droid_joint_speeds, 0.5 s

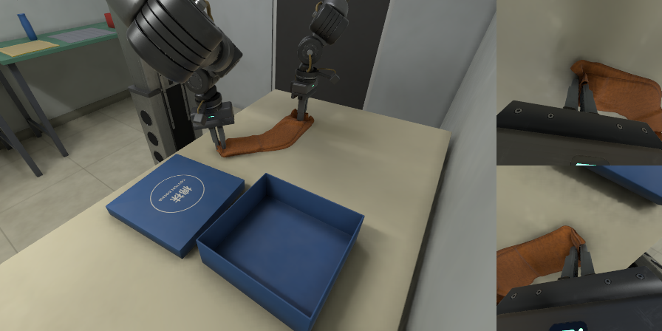R joints 60 11 -124 118 -64 -50 65, 249 -112 16, 8 7 -99, -77 -63 -11, 7. L joints 58 30 -103 103 -60 -32 -18, 372 167 16, 1 -11 -99, 9 -99 11, 6. Torso joints 883. Base. Camera 701 -571 443, -48 62 -63, 81 58 -4

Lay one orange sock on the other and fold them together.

[0.43, -0.30, 0.11, 0.09, -0.17, 0.53, 0.08, 0.93, -0.11, 0.28, 0.08, 0.08, 0.45, 0.14, -0.44, 0.96, -0.001, 0.000, 0.000, 0.000]
